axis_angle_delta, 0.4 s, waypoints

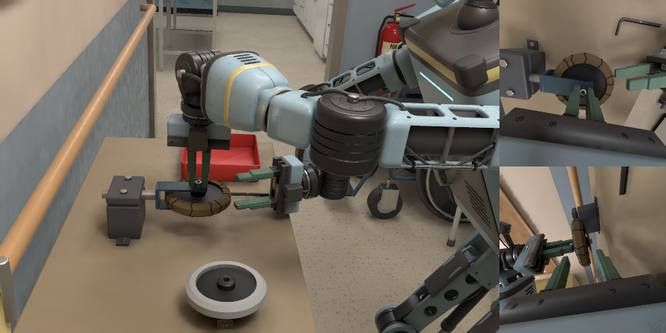R 519 23 69, 94 33 0, 0 -1 -100, 50. L 604 52 108, 1 1 -100, -100 7 -1, 12. Base. Camera 588 984 580, -8 -90 -43, -100 6 6

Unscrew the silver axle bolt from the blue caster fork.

right position: -0.1 0.0 0.0; rotation: -0.63 0.67 0.38 0.2
left position: 0.1 -0.1 0.0; rotation: -0.66 0.08 -0.74 0.4; gripper: 2.3
base: 0.1 0.0 0.0
